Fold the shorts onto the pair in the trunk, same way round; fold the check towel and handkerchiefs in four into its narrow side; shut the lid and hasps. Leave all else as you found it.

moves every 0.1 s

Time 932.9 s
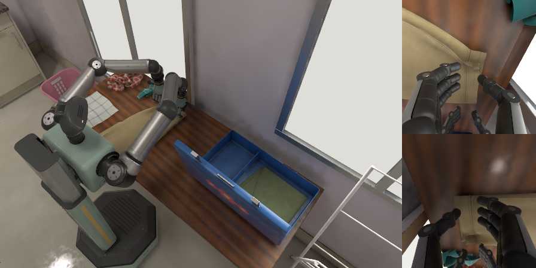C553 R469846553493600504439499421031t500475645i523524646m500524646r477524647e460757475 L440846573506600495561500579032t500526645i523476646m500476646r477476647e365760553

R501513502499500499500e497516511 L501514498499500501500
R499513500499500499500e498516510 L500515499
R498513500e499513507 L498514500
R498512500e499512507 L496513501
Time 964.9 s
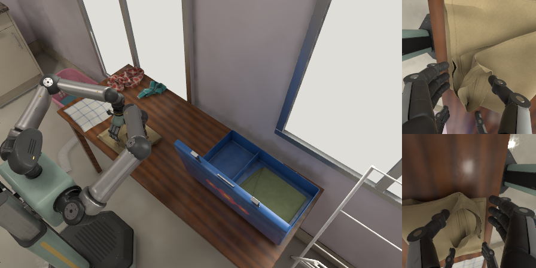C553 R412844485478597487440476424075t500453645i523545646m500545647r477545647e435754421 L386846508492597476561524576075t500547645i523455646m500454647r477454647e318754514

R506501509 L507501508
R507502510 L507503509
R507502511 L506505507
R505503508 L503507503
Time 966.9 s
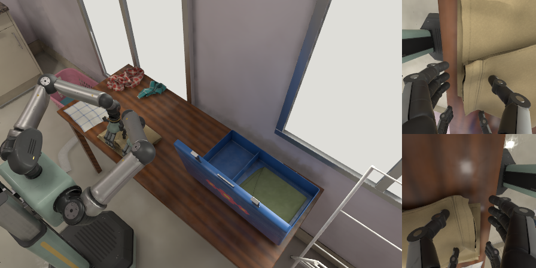C553 R407850479478597486440476424075t500453645i523545646m500545647r477545647e439758418 L379851500492597476560524576075t500547645i523455646m500454647r477454647e313757518

R492498490e502497495 L492499490
R492499490 L493500490
R492500489 L493500490
R492501489 L492501490
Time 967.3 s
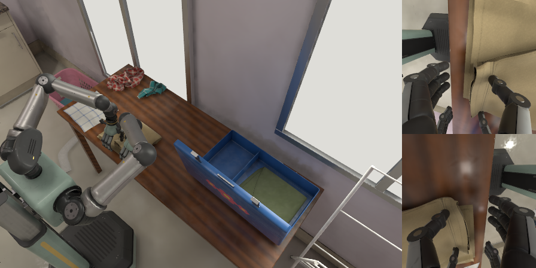C553 R404850474478597486440476424075t500453645i523545646m500545647r477545647e441757416 L376851496492597476561524576075t500547645i523455646m500454647r477454647e310758519

R492501490 L492501490
R492500490 L492500490
R492500490 L493500490e498498500
R492501489 L493501490
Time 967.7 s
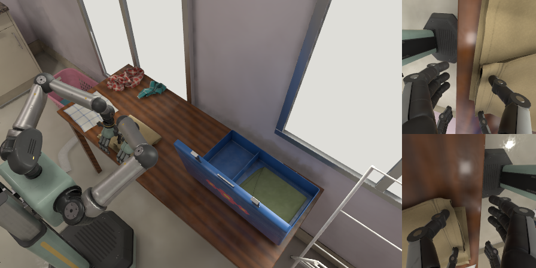C553 R401850470478597486440476424075t500453645i523545646m500545647r477545647e443758413 L373852492492597476561524576075t500547645i523455646m500454647r477454647e308757520

R493501489 L492501490
R493500490 L492501490
R492500490 L492501491
R493500490 L493500491t500499500
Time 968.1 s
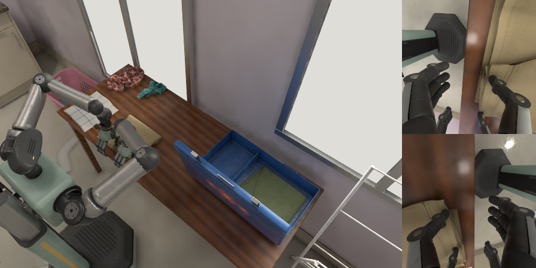C553 R397851466478597486440476424075t500453645i523545646m500545647r477545647e444758411 L370852488492597476561524576076t500548645i523455646m500454647r477454647e306758521

R494500491 L494500491
R495500493 L495501493
R496500495 L495501495
R497500496 L496500496
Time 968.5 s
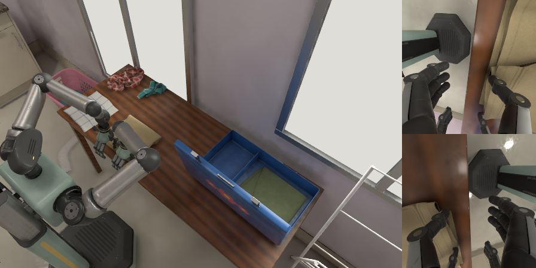C553 R396851463478597486440476424075t500453645i523545646m500545647r477545647e445759410 L368853485492597476561524576075t500547645i523455646m500454647r477454647e305758521

R497500497
L499499498
R499499499
L499500499
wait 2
